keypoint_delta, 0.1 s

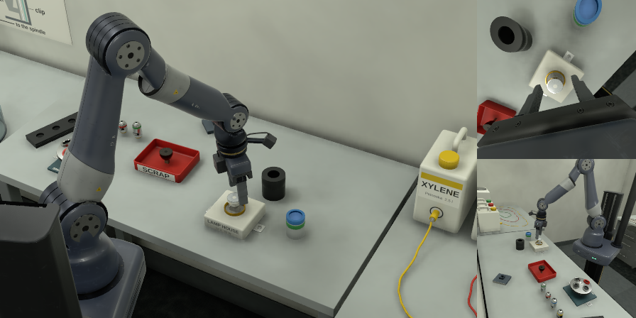R -41 1204 1399, 6 100 2, 32 0 -95, 60. Base. Camera 2150, -2 62 78, 100 3 0

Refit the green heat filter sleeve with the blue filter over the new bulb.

R537482486493500498503500502 B500500500
